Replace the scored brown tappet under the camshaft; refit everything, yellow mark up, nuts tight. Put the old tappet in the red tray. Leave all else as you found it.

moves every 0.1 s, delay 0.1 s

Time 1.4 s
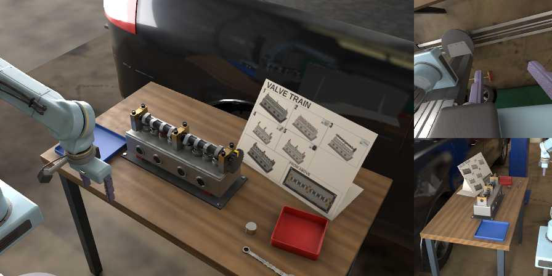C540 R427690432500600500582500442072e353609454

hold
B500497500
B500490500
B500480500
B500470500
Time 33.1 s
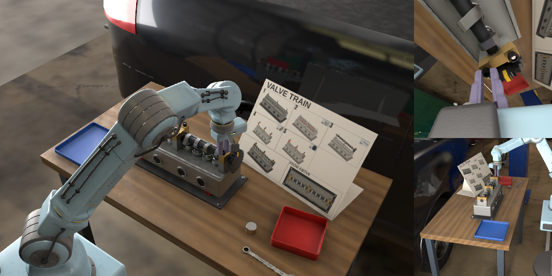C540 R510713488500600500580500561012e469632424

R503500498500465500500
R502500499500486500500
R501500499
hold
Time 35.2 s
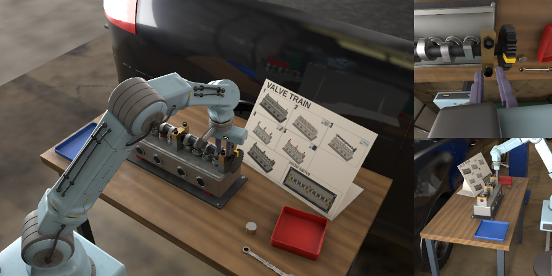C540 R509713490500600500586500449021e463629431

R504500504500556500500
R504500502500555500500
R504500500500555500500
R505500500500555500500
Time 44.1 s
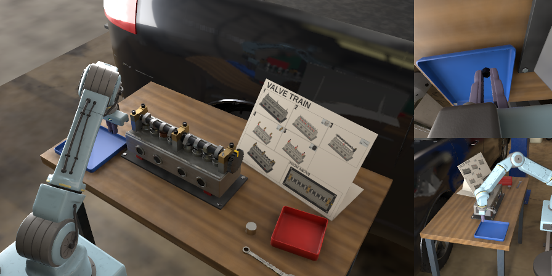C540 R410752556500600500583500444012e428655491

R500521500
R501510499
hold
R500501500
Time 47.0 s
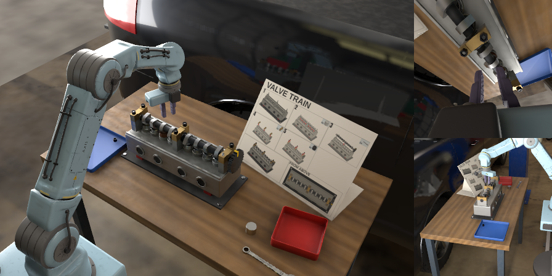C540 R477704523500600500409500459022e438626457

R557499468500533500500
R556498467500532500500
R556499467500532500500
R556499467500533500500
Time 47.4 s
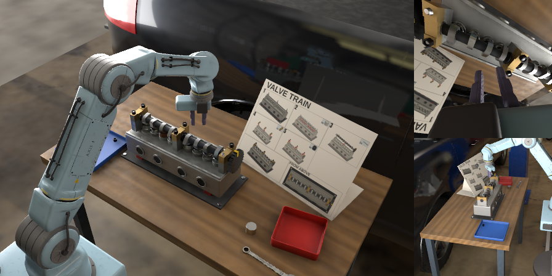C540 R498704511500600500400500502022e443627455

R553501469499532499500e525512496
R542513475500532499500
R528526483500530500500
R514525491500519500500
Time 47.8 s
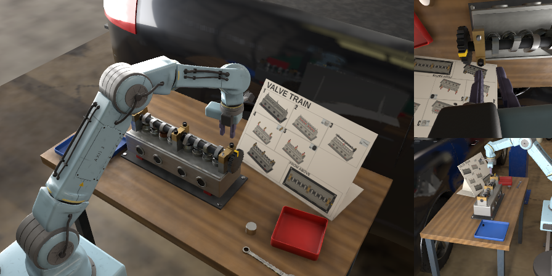C540 R520709498500600500416500554022e455634454

R504517497
R499507499
hold
hold
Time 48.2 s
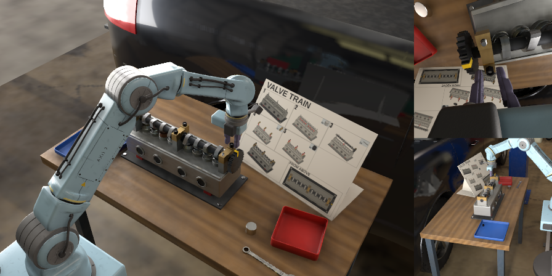C540 R521714497500600500419500559022e456635455

hold
hold
hold
R500500501
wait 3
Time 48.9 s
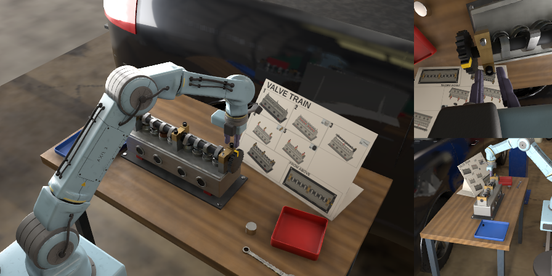C540 R521714497500600500419500558022e456635455

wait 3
R498502501
R496504502500499500500
hold
hold
R500500500
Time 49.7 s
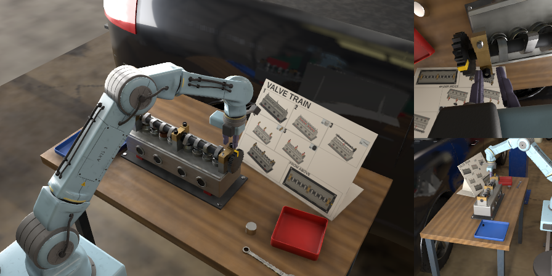C540 R520715498500600500418500558022e456635456

hold
R500500500500500500478
hold
hold
hold
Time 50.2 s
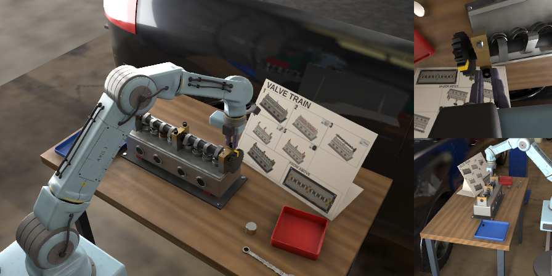C540 R520715498500600500418500558013e456635456

hold
R500500500
R500500500500497500500
R501500501500478500500
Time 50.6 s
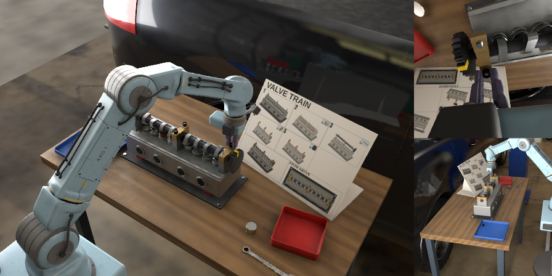C540 R520715498500600500418500557012e456635456

R501500502500457500500
R501500502500448500500
R500500503499446500500
R500500503499446500500
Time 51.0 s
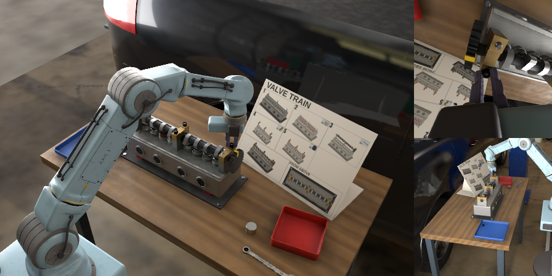C540 R520715499500600500400500499012e458635453

R499500503499446500500e510501488
R499499502500446500500
R498499502500447500500
R498499502499447500500
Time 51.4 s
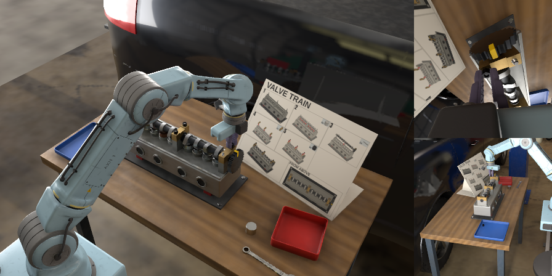C540 R519715500500600500432500427012e462635448

R498499501499446500500
R498499500500447500500
R497499500500446500500
R497499499499447500500e509501488
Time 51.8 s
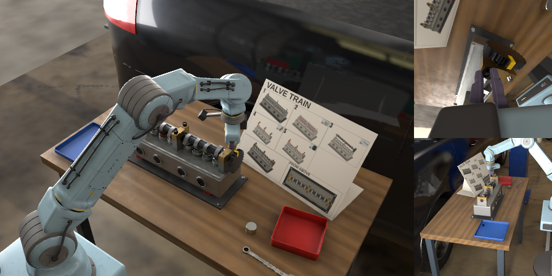C540 R518715500500600500517500401012e466636443

R498499499499447500500
R498499498500447500500
R498499498500447500500
R499499497500447500500
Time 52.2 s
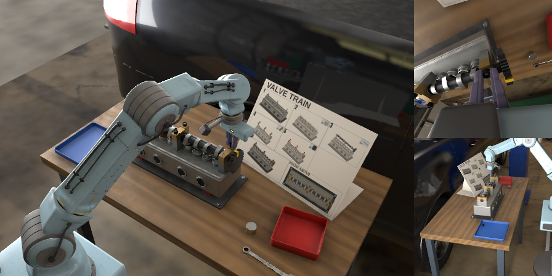C540 R517714499500600500582500443012e470636438

R499499497499447500500
R500499497499446500500
R500499497500447500500e509505488
R501498497500447500500
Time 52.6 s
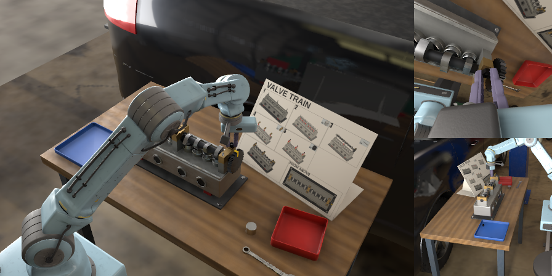C540 R517714498500600500598500520012e473638434

R501498497500449500500
R502498497500449500500
R502498498499450500500
R502498498499466500500
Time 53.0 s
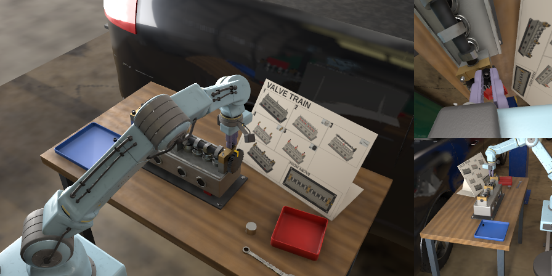C540 R517714497500600500557500582012e476640431

R501498499
R500498499500498500500
hold
R500498499500500500510
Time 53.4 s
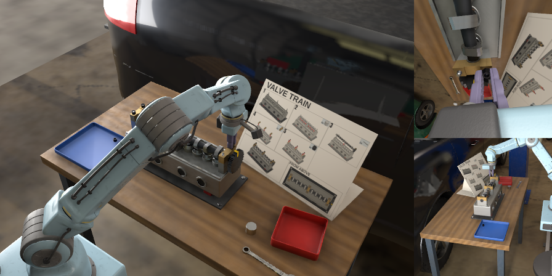C540 R518714497500600500546500589012e476640430

R500498499500501500509
R500499500
hold
hold
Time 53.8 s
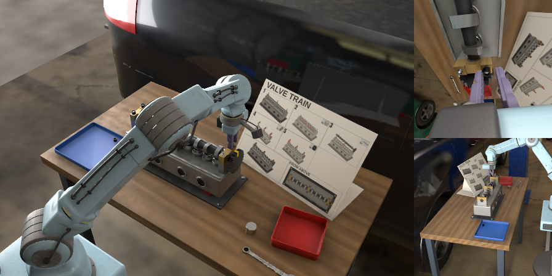C540 R518714497500600500546500589021e476640430

R499501499500504500500e502500497
R497501498500511500500
R496501499500526500500e490492506
R496500502500541500500e486491512
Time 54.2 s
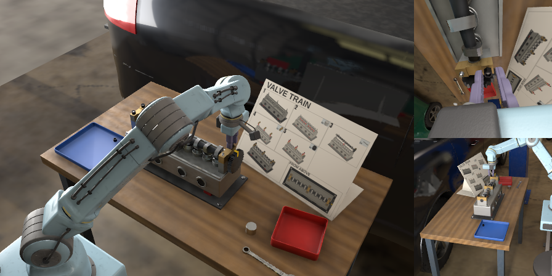C540 R517714496500600500563500577021e475639431

R497499504501549500500
R499500503501552500500
R499500504500553500500
R499500506500553500500
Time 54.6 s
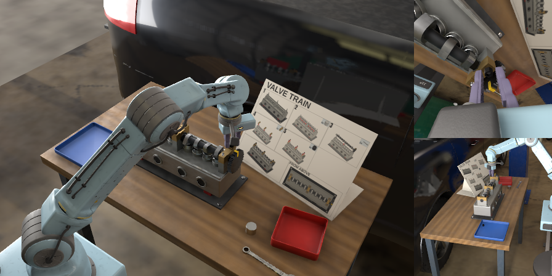C540 R516714498500600500598500522021e471637434

R500500505500553499500
R501500504500554499500
R502500505500555500500
R503500504500555500500e495501511
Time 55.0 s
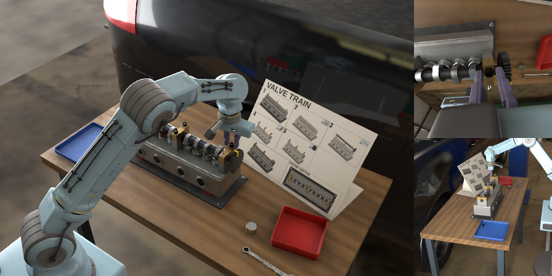C540 R516714500500600500577500436021e466635442

R504500503500556500500
R505500501501555500500
R505500502501555500500
R505500500500556500500
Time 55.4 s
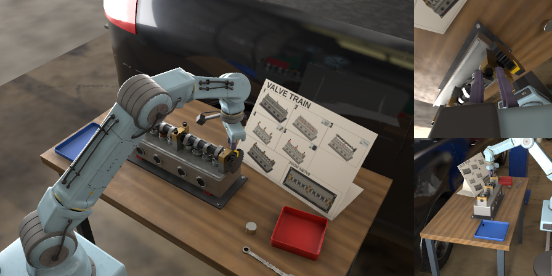C540 R518714501500600500503500400021e464636446

R504500499500555500500
R504500498500555500500
R504500498500556500500
R504500497500556500500e494500507
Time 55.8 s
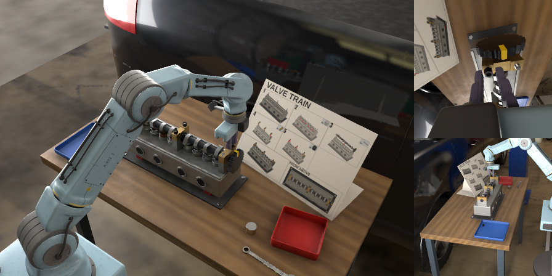C540 R520714501500600500428500430021e460636452

R503500495501555500500
R502500494501555500500
R500500495500556500500
R499500496500555500500
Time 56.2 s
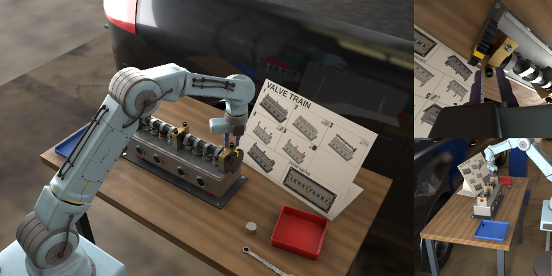C540 R521714499500600500400500497021e458636454

R499500495500555500500
R498500495500555500500
R496500497500548499500
R496500500500531499500e493499504
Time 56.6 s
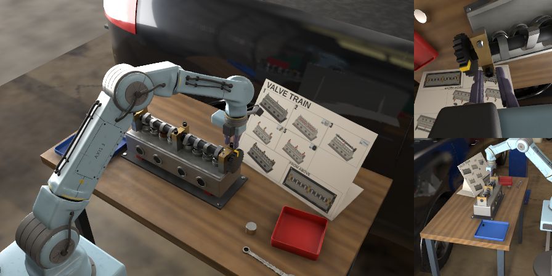C540 R520714497500600500430500571021e453636459

R497500502500515500500e498500501
R499500501500506500500
hold
hold
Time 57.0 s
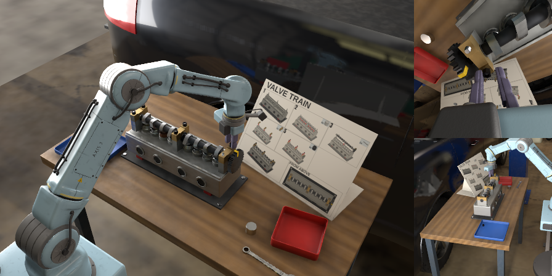C540 R519714497500600500447501585021e451636461

R500500500500499500479
hold
hold
hold
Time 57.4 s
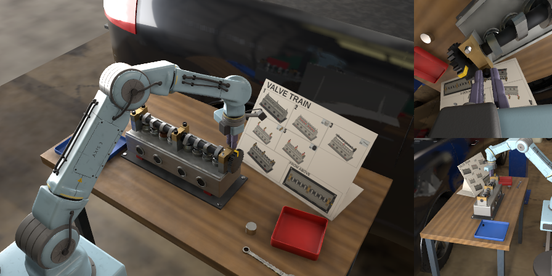C540 R519714497500600500446501584013e451636461

hold
hold
R500500500500498500500
R501500501500478500500
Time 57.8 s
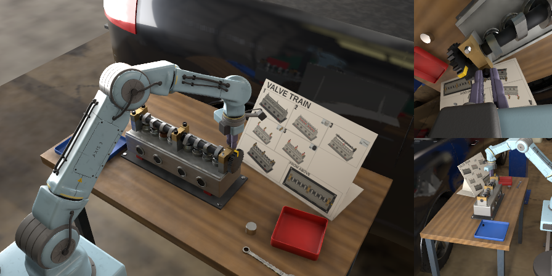C540 R519714497500600500445501584012e451636461

R501500502500456500500
R502500502500445501500
R501500503500443501500
R501500503499442500500
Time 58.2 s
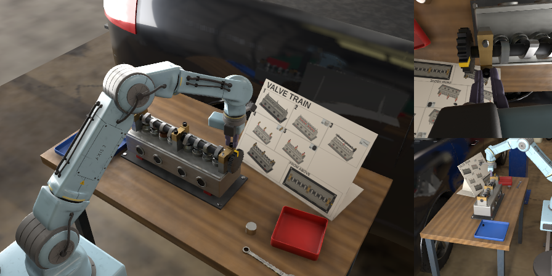C540 R520714498500600500403500524012e455635456

R500500503499442500500
R499500503499443500500
R499500503500443500500e511500487
R498500502500443500500
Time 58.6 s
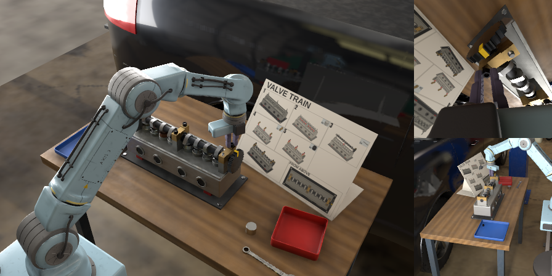C540 R520714499500600500419500441012e460635451

R497500502499444500500
R497500502499445500500
R497500501499445500500
R497500500499445500500
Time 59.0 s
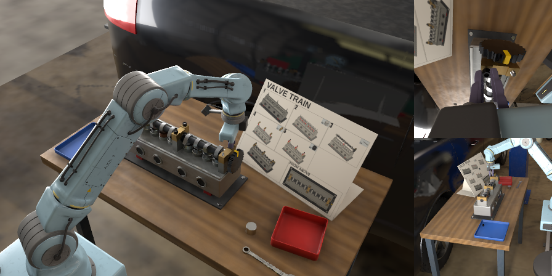C540 R518714500501600500490500400012e463635447

R497500500499445500500e510501488
R497500499499445500500
R497500499499446501500
R498500498499446501500
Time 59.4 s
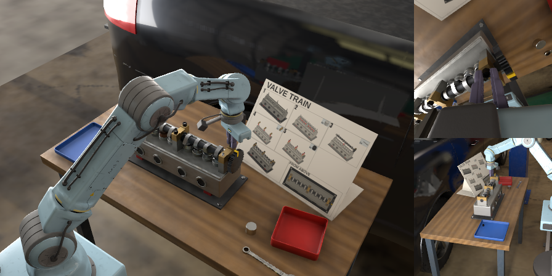C540 R517714500500600500567500426012e467635442

R498500497500445500500
R499500497500446500500
R499500497500447500500
R500500497500447500500e510504488
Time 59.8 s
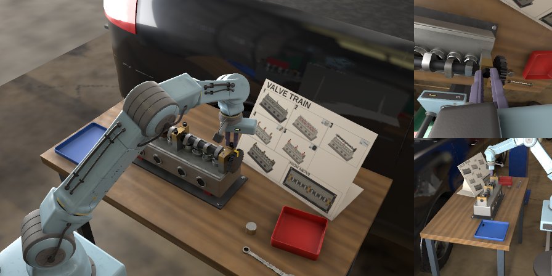C540 R517714499500600500600500499012e470636437

R500500497499448500500
R501500497499448500500
R501500498500447501500
R502500498500449501500
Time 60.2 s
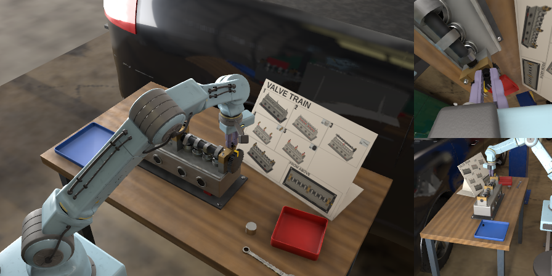C540 R517714498501600500578500563012e473637434

R501500499500466500500
R500500499500487500500
R500500500
hold
